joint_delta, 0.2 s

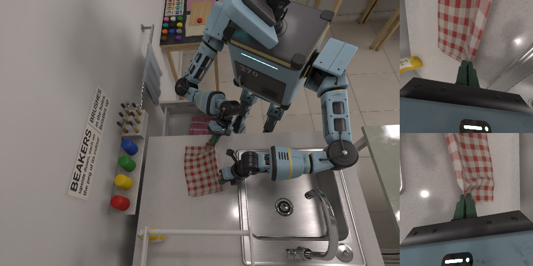R joints 63 15 -72 117 14 -109 20, 444 -29 963, 64 -6 -77, 61 -57 56, 3. L joints 91 38 -89 95 69 -53 -71, 572 115 969, 41 -36 -84, -62 57 -54, 2. Torso joints 494. Base. Camera 770 278 1975, -30 -35 -89, -60 79 -11

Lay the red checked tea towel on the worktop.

R490492482499481501507501 L487519497518488515498501 B500500500
